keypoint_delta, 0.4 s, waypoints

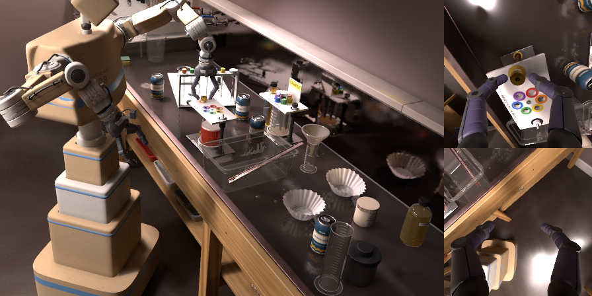R -211 810 1340, 57 82 2, -23 18 -95, 84, tips 0 -51 146, 0 50 146. L -18 862 1905, 0 100 0, 98 0 20, 36, tips 0 27 146, 0 -26 147. Base. Camera 1059, 3 50 86, 100 -7 0

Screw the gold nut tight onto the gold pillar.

R500500500501499504499501496t500500500i500500500 L500500500476500541524500459t500500500
